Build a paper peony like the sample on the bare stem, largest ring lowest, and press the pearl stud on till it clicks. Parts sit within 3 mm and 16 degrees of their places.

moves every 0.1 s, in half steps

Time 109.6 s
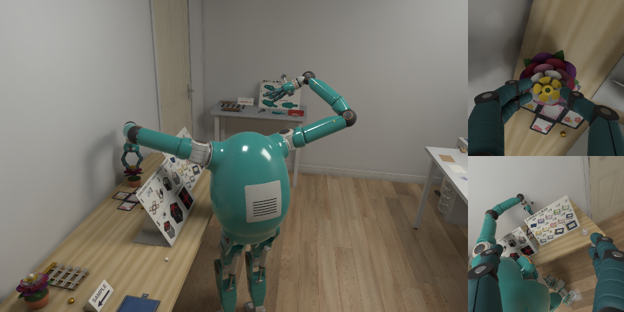C525 R550629726414550513536539585126t500425646i512574647m488574647e645641675 L350733716494600497599507515041t500530645i512472646m488472646e383660650

hold
hold
hold
L502500501
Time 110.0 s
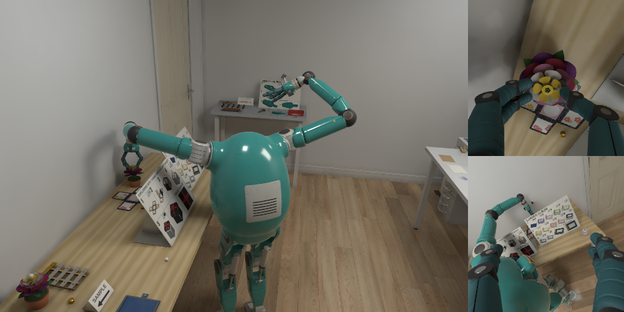C525 R550629726414550513536539585126t500425646i512574647m488574647e645641675 L350733716494600497599507515040t500529645i512472646m488472646e383660650

L502498501
L500482500502498501500
L501460498503496503500
L505448491510492509500
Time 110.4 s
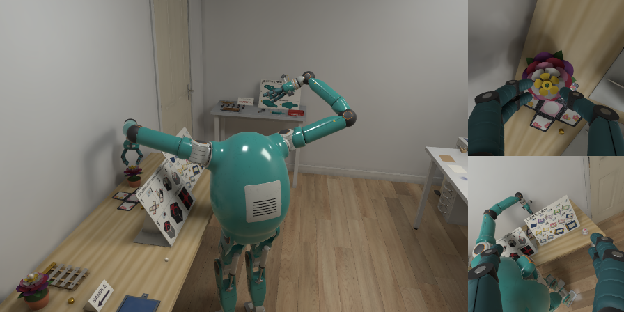C525 R550629726414550513536539585126t500425646i512574647m488574647e645641675 L350727716492600499598508517040t500529645i512472646m488472646e383658648

L510450482518490516500
L514452475523488520500
L518454470525486520500
L526446464521482513500
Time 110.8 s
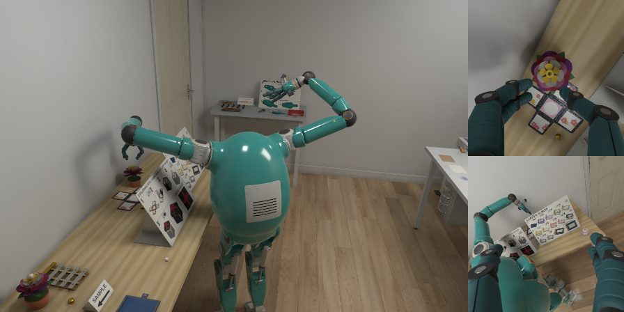C525 R550629726414549513536539585126t500425646i512574647m488574647e645641675 L354716710477596515594518529040t500529645i512472646m488472646e382651631

L532436455517476505500
L536428450513472500500
L540424451507470496500
L542424452506470495500
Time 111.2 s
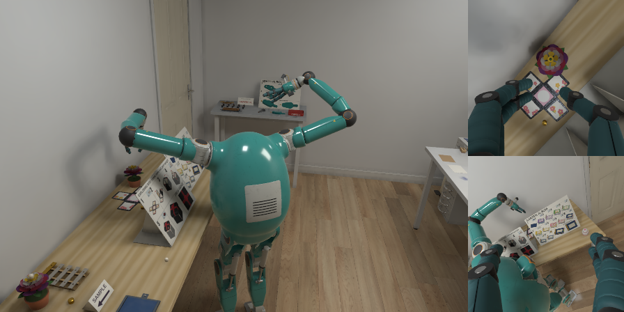C525 R550629726414549513536539585126t500425646i512574647m488574647e645641675 L362700699473594519585515550040t500529645i512472646m488472646e384648616

L542424452507472498500
L538432457508476500500
L532442464508482500500
L525456472508486502500
